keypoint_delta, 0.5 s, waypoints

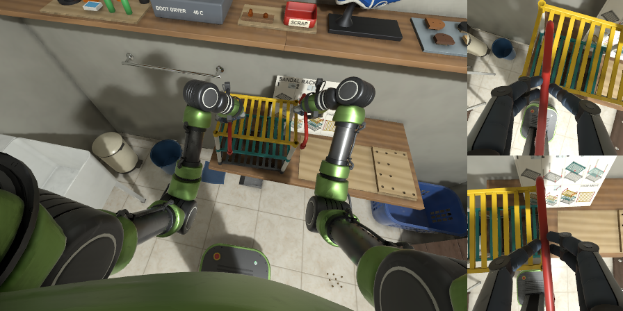R 276 589 515, 10 89 44, 99 -4 -14, 8, tips 0 -14 145, 12 11 145, -12 11 146. L -14 583 489, 0 91 42, 100 0 0, 8, tips 0 13 145, 12 -12 146, -12 -12 146. Base. Camera 984, 0 87 49, 100 0 0

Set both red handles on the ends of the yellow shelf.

R508514513509497501494498503t500512495i500489495m500489495 L437516580507496504522496509t500488496i500511495m500510496 B500500500
